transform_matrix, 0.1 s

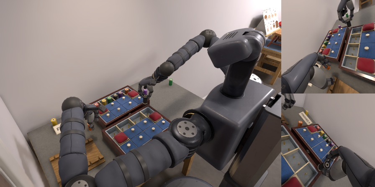R 467 26 145, 0 0 -100, 95 32 0, 18, tips 15 28 124, 24 62 125, 7 61 126, -10 42 56, -22 42 51. L 463 353 148, -3 -3 -100, -74 67 0, 38, tips 15 -21 125, 24 -73 126, 6 -73 125, -10 -40 66, -21 -39 59. Base. Camera -129 578 776, 60 -52 -60, -65 -76 0
right matrix: -0.317 0.948 -0.001 0.467 0.948 0.317 -0.001 0.026 0.000 -0.001 -1.000 0.145; gripper: 0.018; thumb: 0.015 0.028 0.124; index: 0.024 0.062 0.125; middle: 0.007 0.061 0.126; ring: -0.010 0.042 0.056; little: -0.022 0.042 0.051
left matrix: -0.674 -0.739 -0.026 0.463 -0.738 0.674 -0.028 0.353 0.038 0.000 -0.999 0.148; gripper: 0.038; thumb: 0.015 -0.021 0.125; index: 0.024 -0.073 0.126; middle: 0.006 -0.073 0.125; ring: -0.010 -0.040 0.066; little: -0.021 -0.039 0.059
base: 0.000 0.000 0.000

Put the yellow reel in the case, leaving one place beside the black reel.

right matrix: -0.343 0.939 -0.001 0.448 0.939 0.343 0.000 0.075 0.000 -0.001 -1.000 0.144; gripper: 0.003; thumb: 0.016 0.040 0.121; index: 0.023 0.056 0.124; middle: 0.006 0.055 0.123; ring: -0.010 0.042 0.057; little: -0.021 0.041 0.052
left matrix: -0.506 -0.862 -0.006 0.512 -0.862 0.506 -0.018 0.377 0.019 -0.004 -1.000 0.149; index: 0.024 -0.073 0.125
